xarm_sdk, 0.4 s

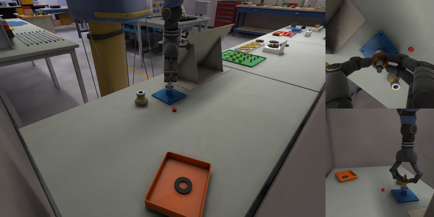R 520 -437 92, 0 0 -100, 38 -92 0, 35, tips 0 -31 159, 15 26 160, -15 26 160. Base. Camera 772 -1141 425, -31 77 -55, 93 38 0
arm.set_servo_cartesian([520.5, -436.6, 92.4, -179.8, 0.1, 22.5])
arm.set_gripper_position(193)
arm.move_thumb(0.0, -31.0, 158.8)
arm.move_index(15.2, 25.9, 160.1)
arm.move_middle(-15.2, 26.3, 160.4)
base.move(0.0, 0.0, 0.0)

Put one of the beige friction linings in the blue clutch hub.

arm.set_servo_cartesian([521.1, -436.2, 57.7, -179.9, 0.1, 22.5])
arm.set_gripper_position(109)
arm.move_thumb(0.0, -27.4, 157.4)
arm.move_index(15.2, 23.2, 159.1)
arm.move_middle(-15.2, 23.1, 159.3)
